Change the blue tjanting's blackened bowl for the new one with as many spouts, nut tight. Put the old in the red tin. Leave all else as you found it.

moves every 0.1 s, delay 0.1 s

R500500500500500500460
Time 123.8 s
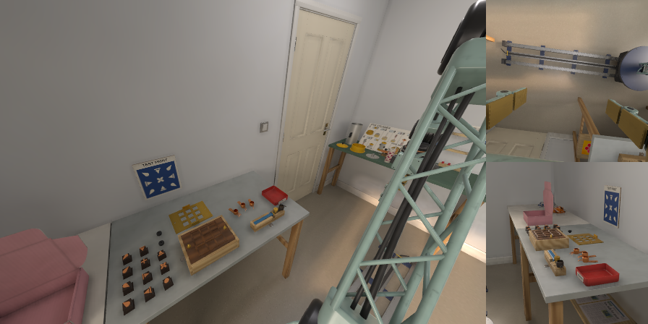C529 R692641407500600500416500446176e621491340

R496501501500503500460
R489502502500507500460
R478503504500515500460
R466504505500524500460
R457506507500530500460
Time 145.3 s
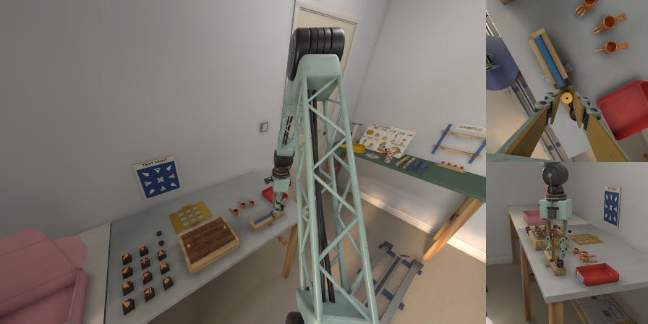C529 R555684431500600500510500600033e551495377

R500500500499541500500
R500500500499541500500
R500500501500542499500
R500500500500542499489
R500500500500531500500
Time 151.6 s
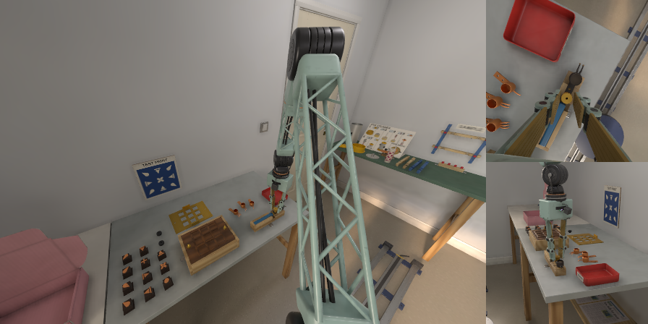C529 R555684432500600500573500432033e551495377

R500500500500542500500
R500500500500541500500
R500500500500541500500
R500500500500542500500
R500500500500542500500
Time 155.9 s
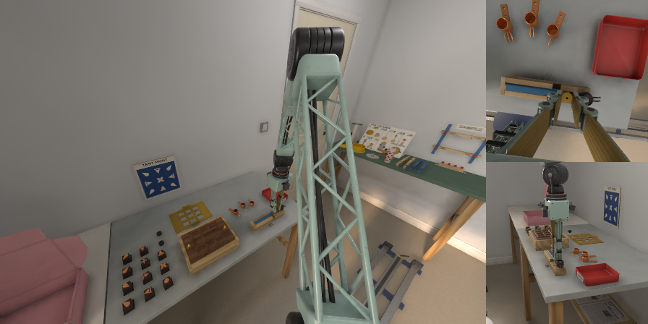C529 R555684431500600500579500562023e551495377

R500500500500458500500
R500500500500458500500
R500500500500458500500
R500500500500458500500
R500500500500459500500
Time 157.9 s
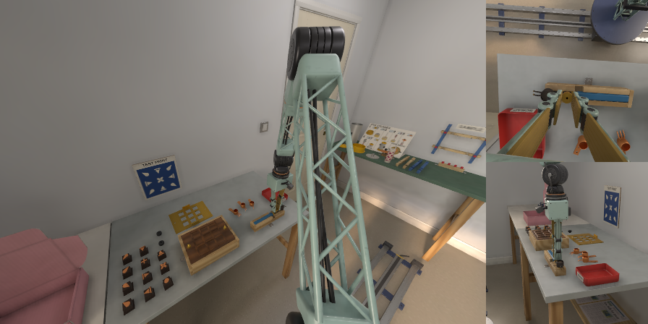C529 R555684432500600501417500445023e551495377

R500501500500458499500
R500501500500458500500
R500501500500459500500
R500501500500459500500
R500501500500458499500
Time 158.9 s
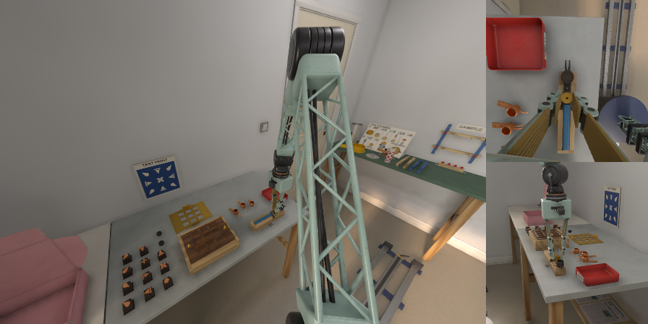C529 R555684432500600500552500414023e551495377

R500501500500458500500
R500501500500458500509
R500501500500469500500
R500501500500485500500
hold
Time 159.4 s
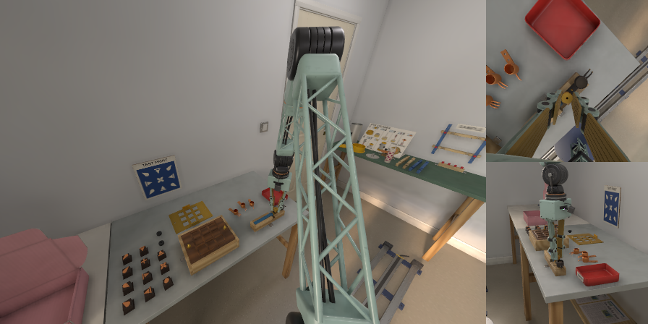C529 R555684432500600500595500469031e551495377

hold
hold
hold
R500500500500517500500
R500500500500534500500
R500500500500542500500
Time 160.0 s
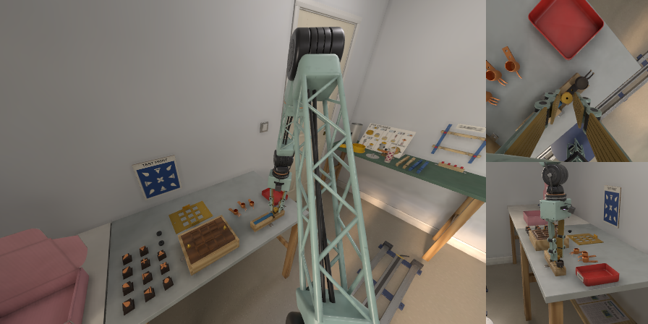C529 R555684432500600500593500464033e551495377

R500500500500542500500
R500500500500542500500
R500499500500542500500
R500499500500542500500
R500500500500541500500
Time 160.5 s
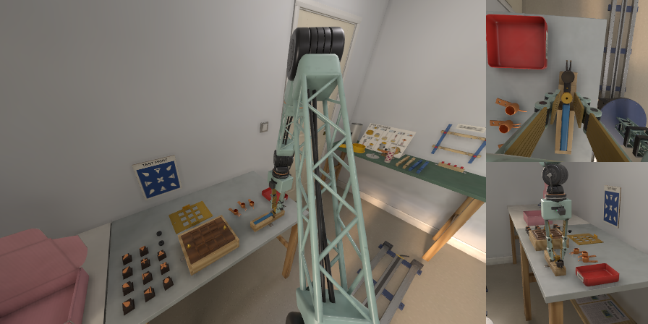C529 R555684432500600500542500409033e551495377

R500500501500541500500
R500500500500542500500
R500500500500542500500
R500500500500541500500
R500500500500541500500
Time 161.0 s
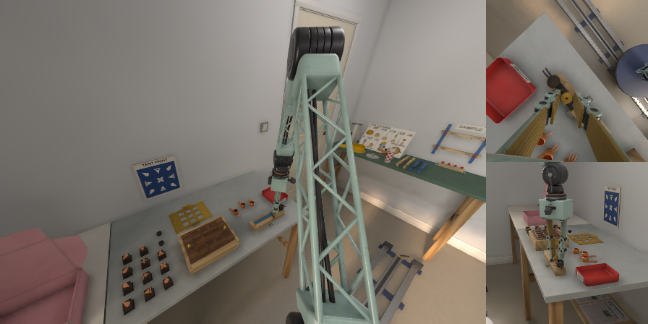C529 R555684432500600500467500406033e551495377

R500500500500542500500
R500500500500542500500
R500500500500541500500
R500500500500541500500
R500500500500542500500
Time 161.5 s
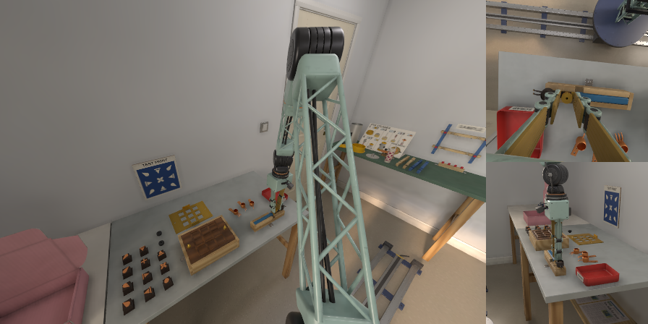C529 R555684432500600500411500454033e550495377

R500500500500542500500
R500500500500541500500
R500500500500541500500
R500500500500542500500
R500500500501542500500
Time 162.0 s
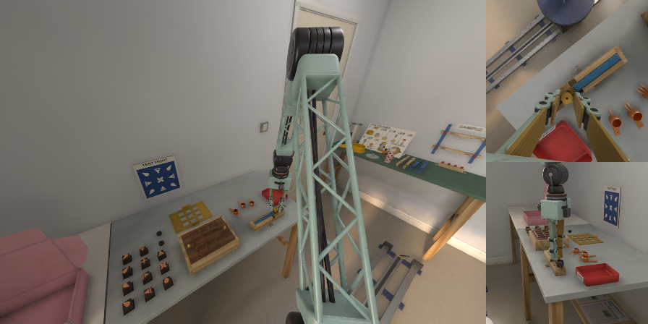C529 R555684432500600500404501528033e550495377

R500500500501541500500
R500500500500541501500
R500500500500540501489
R500500500500527500500
hold
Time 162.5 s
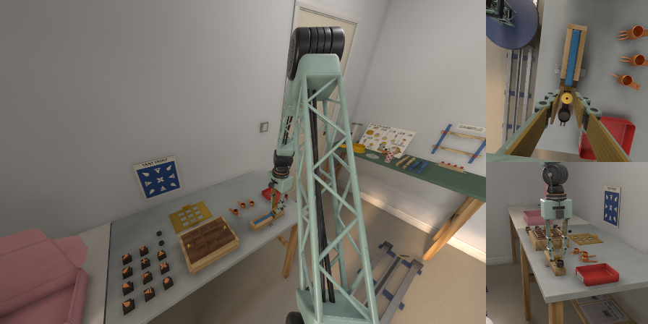C529 R555684432500600500450500587033e551495377

hold
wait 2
R500500500500500500497
hold
hold
R500500500500483500500
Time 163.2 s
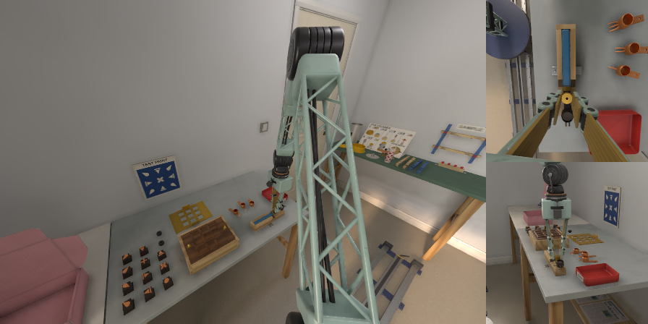C529 R555684432500600500458500591024e550495377

R500500500500466500500
R500500500500458500500
R500500500500458500500
R500500500500458500500
R500500500500458500500
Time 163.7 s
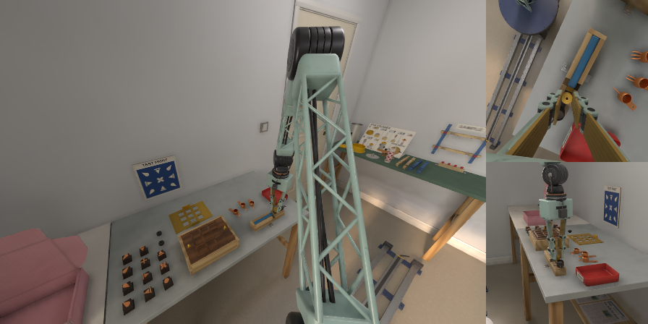C529 R555684432500600500417500556024e551495377

R500500500500458500500
R500500500500459500500
R500500500500459500500
R500500500500458500500
R500500500500458500500
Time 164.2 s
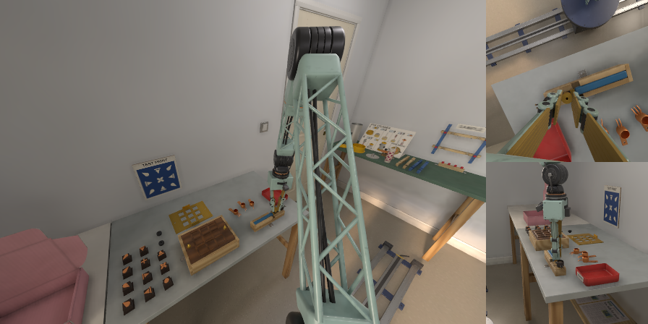C529 R555684432500600500401500483024e551495377

R500500500500459500500
R500500500500459500500
R500500500500458500500
R500500500500458500500
R500500500500458500500
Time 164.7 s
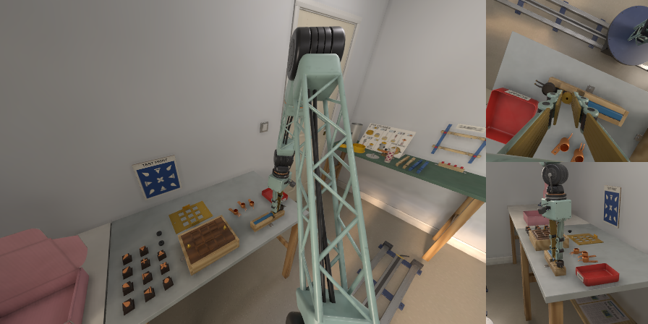C529 R555684432500600500441500420024e551495377

R500500500500459500500
R500500500500459500500
R500500500500458500500
R500500500500458500500
R500500500500458500500
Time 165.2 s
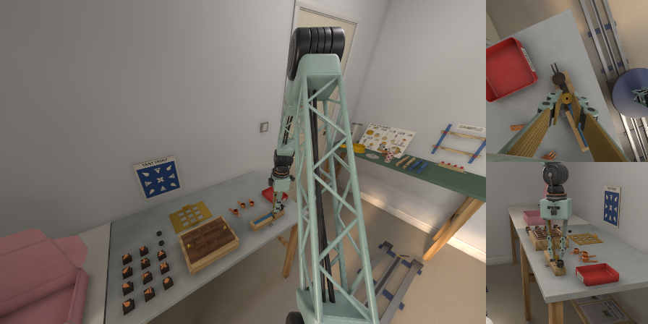C529 R555684432500600500513500401024e551495377

R500500500500459500500
R500500500500459500500
R500500500500458500500
R500500500500458500500
R500500500500461500500
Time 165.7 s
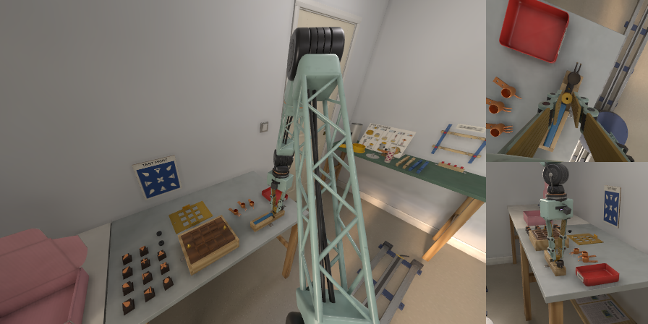C529 R555684432500600500578500438023e551495377

R500498500500474500500
R500495500
R500493500
R500492500
R500494500
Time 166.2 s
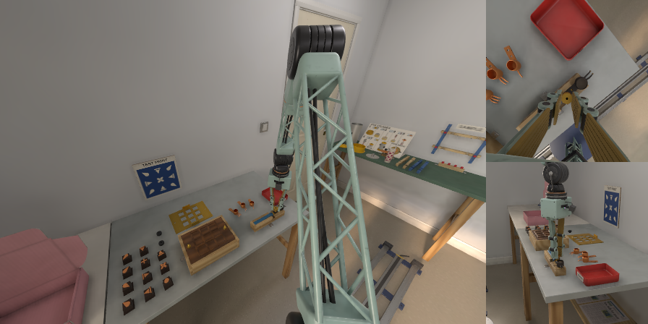C529 R555682432500600500596500472023e551494376

hold
hold
hold
R497500505500502500500
R492499512500504500500
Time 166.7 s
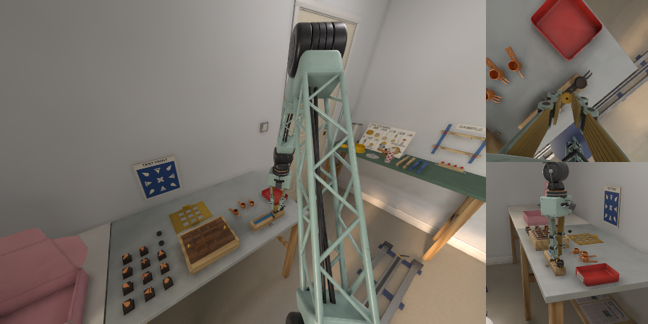C529 R555681432500600500596500471023e550493375

R486499522500507500500
R482499529501510500500
R480503532501512500500
R481510529501514500500
R488521520501514501500
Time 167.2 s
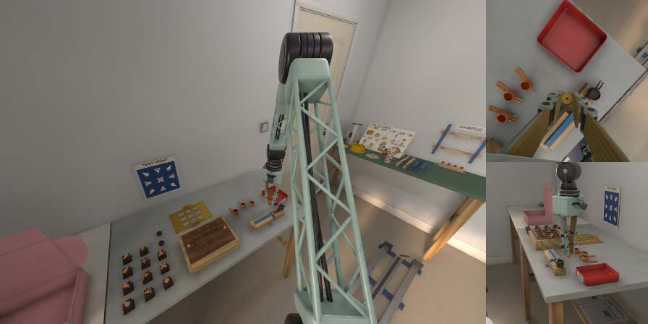C529 R547681445500600499589499455023e546497380

R495530508501512501500
R500529502501509501500
R500521500502505500500
R500513499502503500500
R500509499
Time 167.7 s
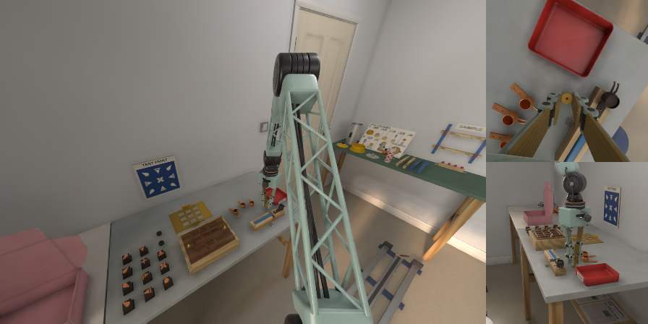C529 R545693449500600500581500441023e544507389

hold
R500501500
hold
hold
R500500500500500500514
hold
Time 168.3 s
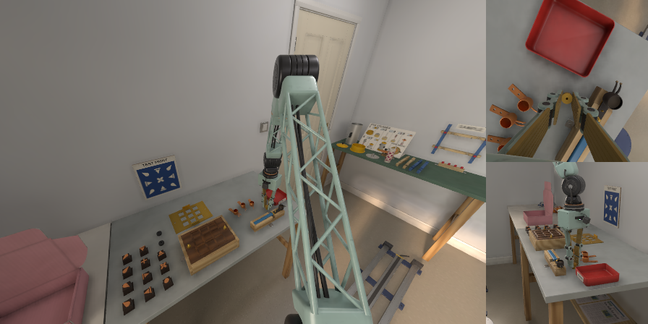C529 R545695448500600501580500440023e544508390

hold
hold
R500499500
R500492500
R500482501500501500512
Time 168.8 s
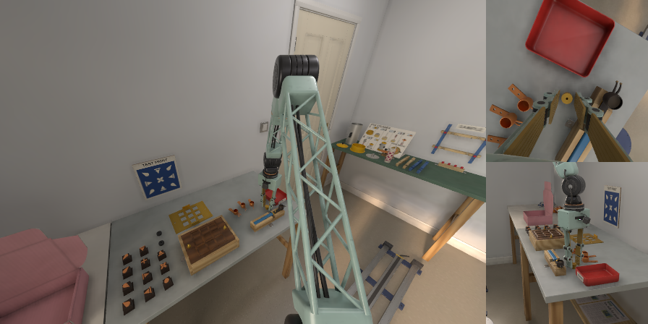C529 R545695448500600501580500440038e544508390

R501468500500505500500
R504461498499510500500
R517468492499514500500
R531482486499515500500
R539496482499514501500
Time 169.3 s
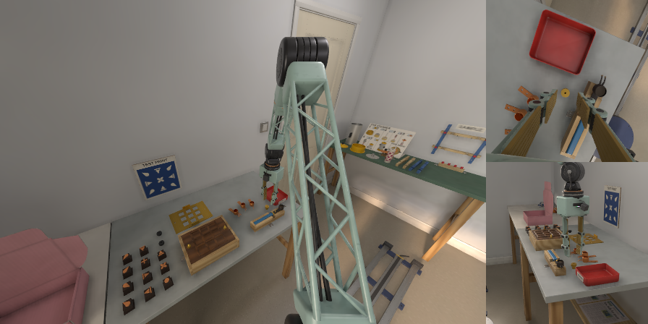C529 R548680447500600501572500431050e545498381

R540500481499513500500
R532503485499510500500
R522502489499507499500
R511501494
hold
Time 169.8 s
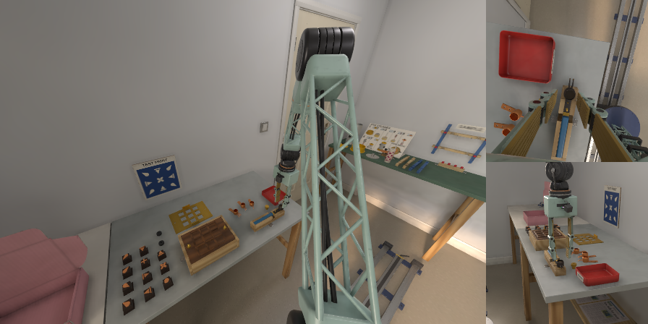C529 R565679439499600501556501417050e557495377

hold
hold
R500507501
R499514501500501500500
R499518501
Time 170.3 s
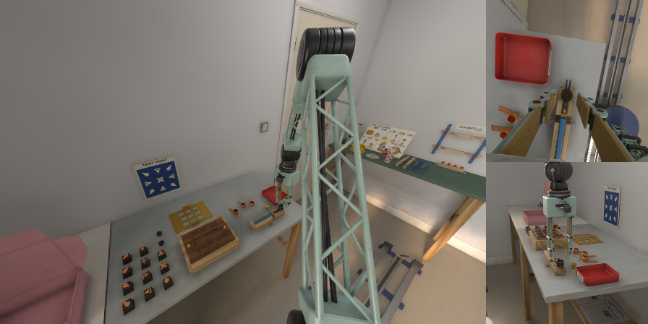C529 R566680439500600500556500417050e557496378

R500515500
R500508500500500499500
hold
R500500500
hold
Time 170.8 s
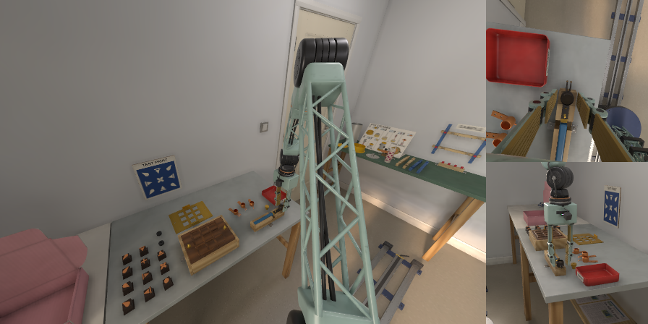C529 R565687439500600499555499416050e557500381

hold
R500500500500500500476
hold
hold
hold
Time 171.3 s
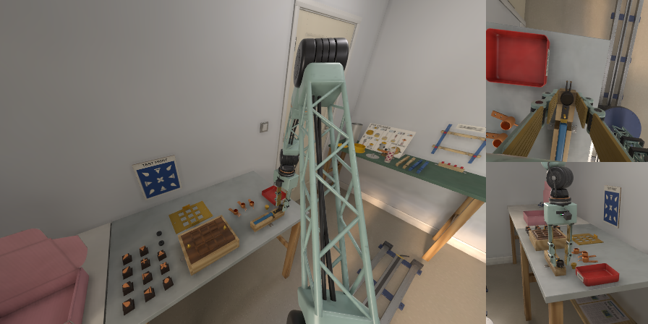C529 R565687439501600500555499416037e557500381

hold
hold
R500500500500500500495
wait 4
R500496500
R500493500
R500491500
R500492500500500501500
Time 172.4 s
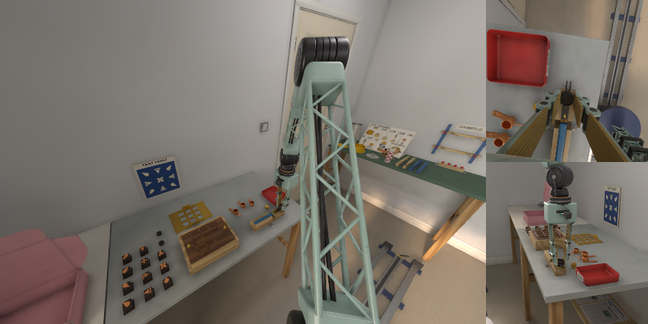C529 R565685439501600500555499416030e557499381

R500491500
R500492500
R500495500
hold
hold
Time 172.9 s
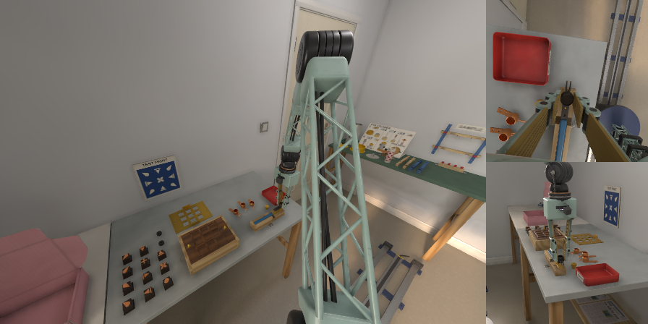C529 R565681439500600500555500416030e557496378

R500500508500504500500
R500499518501509500500
R499498534500517500500
R499497546500523500500
R499497556501527500500
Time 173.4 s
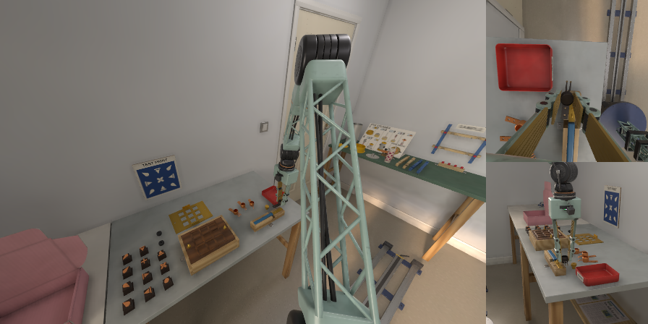C529 R565681446500600500543500410030e557499381

R500499560502530500500
R499502556502530499500
R499507548503528499500
R499512529503521499500
R500515512503514500500
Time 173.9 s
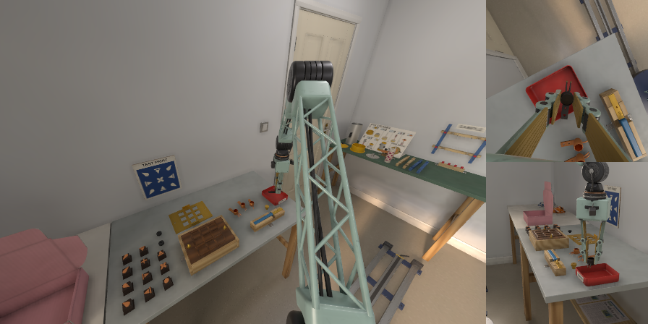C529 R565681474500600498493498400030e556513393

R500512502503507500500
hold
hold
hold
R500509499
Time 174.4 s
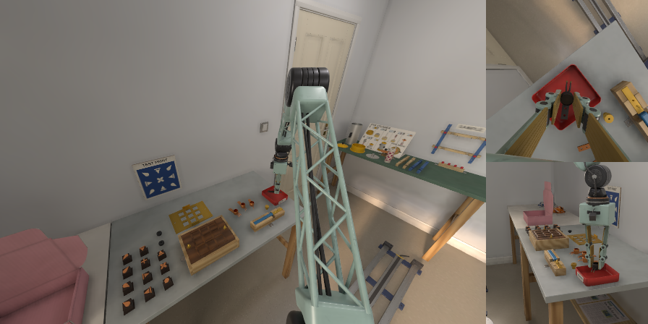C529 R565685477500600501480501402030e556516395

R501516499499500500500
R501521500
R500519500
R500516500500500501500
R500511500
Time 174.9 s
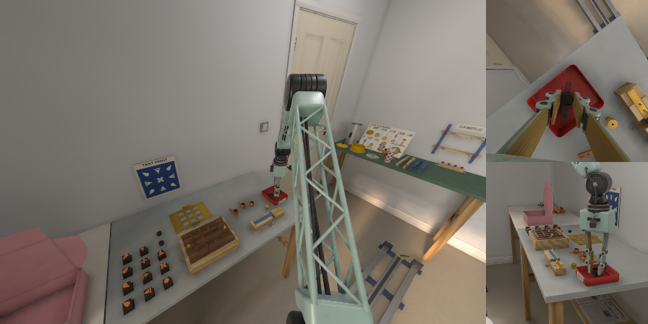C529 R565693477500600500480500402030e556521399

R500505500
hold
hold
R500501500500500500514
hold
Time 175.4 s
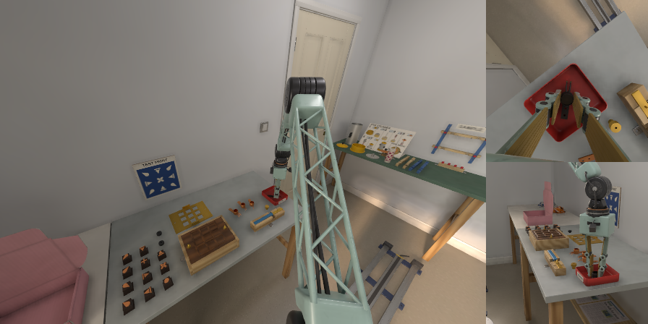C529 R565696477499600500480500402030e557523400

hold
hold
R500495500
R500487500
R496478498500503500500
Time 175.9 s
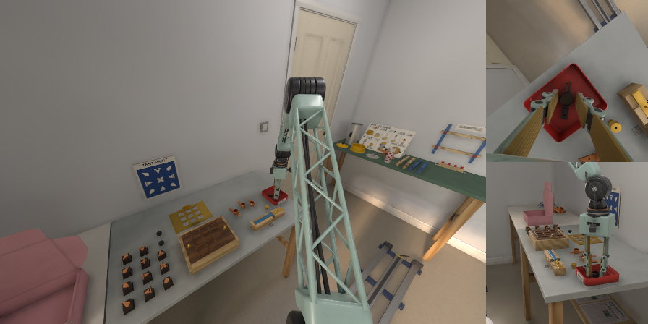C529 R565695477499600500480499402044e557522399

R488472495500508500500
R475475490500513499500
R459487483500516499500
R447498479499517500500
R444501478499517500500
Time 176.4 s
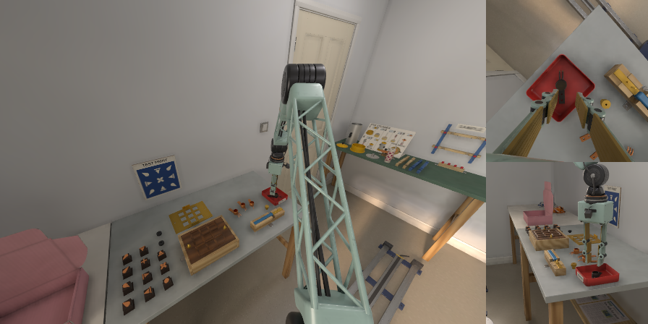C529 R555684473500600501463501407044e550513393

R445500478499518500500
R445500478499518501500
R445500478499518501500
R445500478499518501500
R446501478499517501500
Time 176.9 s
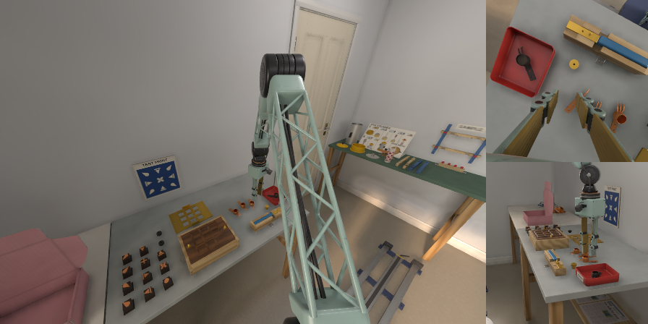C529 R526685462501600501435501424044e531507388

R451503480499516501500
R463506485499514502500
R480512492499510502500
R494513498499506502500
R499508500
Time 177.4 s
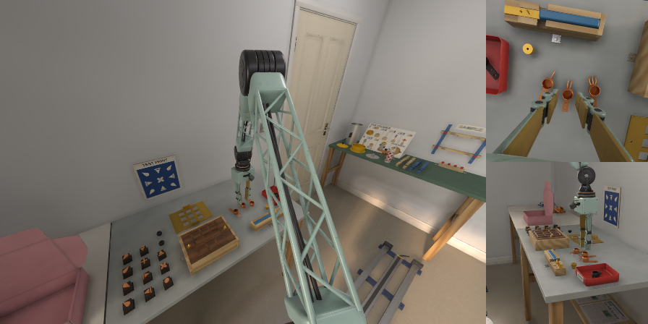C529 R505687453502600501417502444044e517506386

hold
hold
hold
R501505500500499500497
R501510501
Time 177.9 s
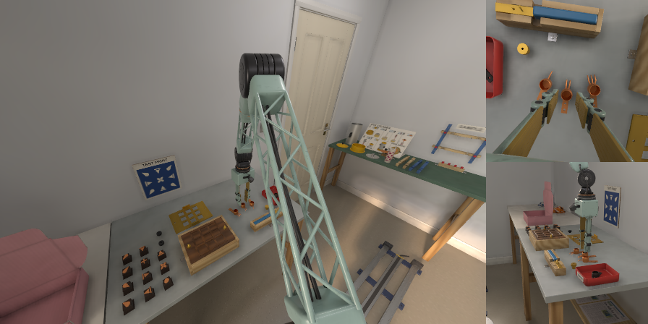C529 R505689453500600500416500445044e517507387

R500513501
R500512500
R500511500
R500511500
R500506500
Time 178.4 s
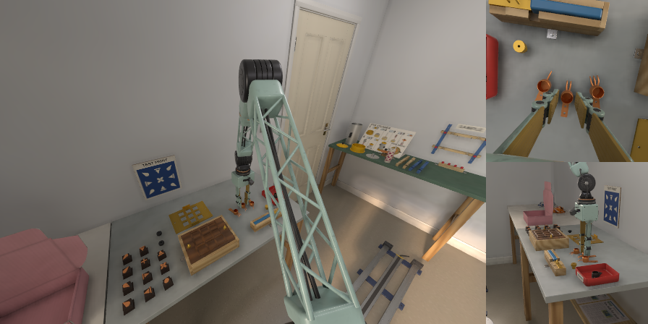C529 R505695453500600500417500445041e517511390

R500502500
hold
R500500500500500501484
hold
hold
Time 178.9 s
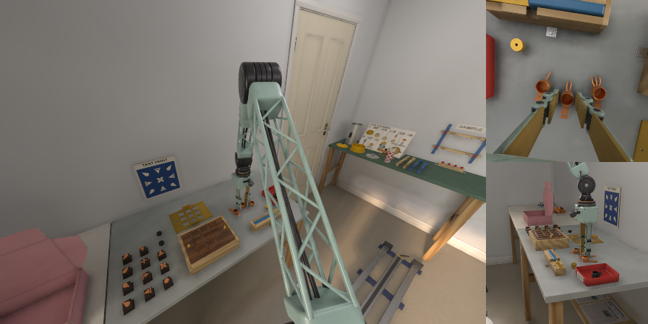C529 R505697453500600500417500445041e517512391

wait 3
R500500500500500500494
hold
hold
R500493500
R500484500500499500500
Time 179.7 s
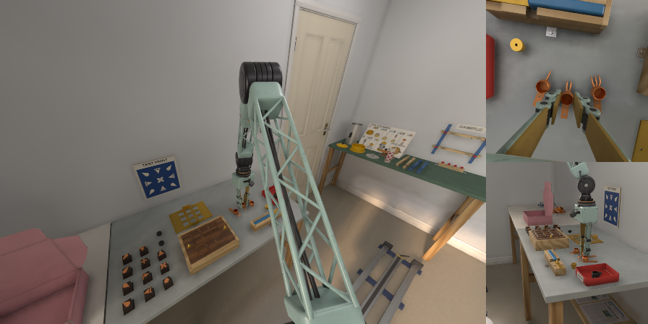C529 R505696453499600500417499445029e517512391

R500472500500495499500
R502466499500490499500
R512465497499480500500
R525471494499470500500
R539484491499466500500
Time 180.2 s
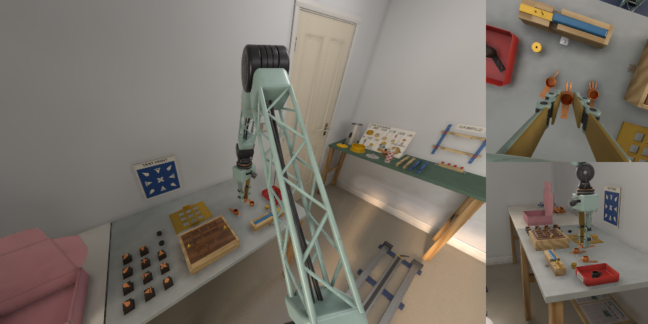C529 R508681452500600501431500428029e519503383

R549495489500467500500
R554501488499468499500
R555500487499467499500
R554499487500467498500
R554499487500467498500
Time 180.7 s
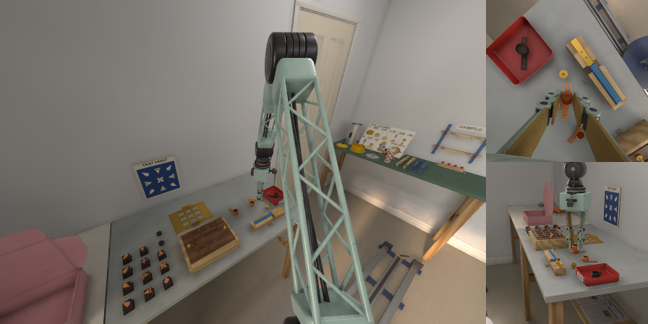C529 R534679446499600500485500401029e536497380

R554500487500467498500
R553500488499467498500
R547501489499470498500
R539502491499475498500
R525506494500482498500
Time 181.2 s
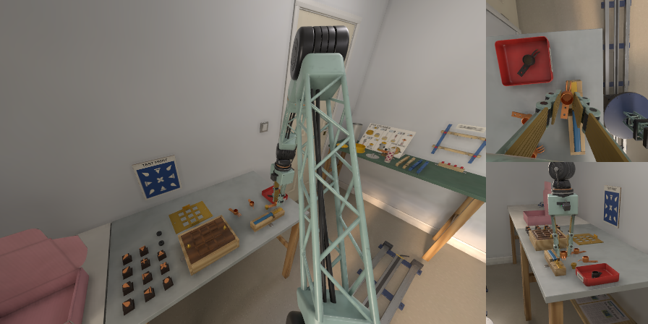C529 R560679440499600500541501409029e553494377

R511510498500487499500
R502508500
R500503500
R500499500500500499500
R500500500
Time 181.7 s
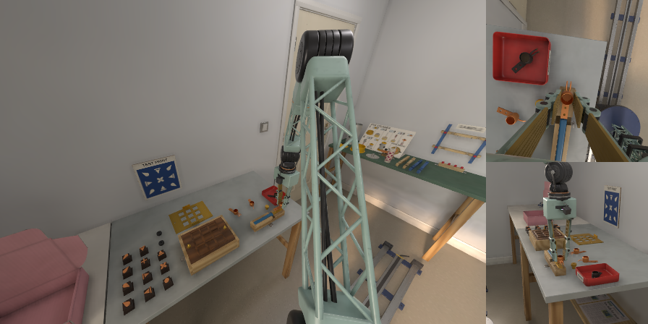C529 R565681439500600500555500416029e557496378

hold
hold
R500502500
R500504500
R500506500
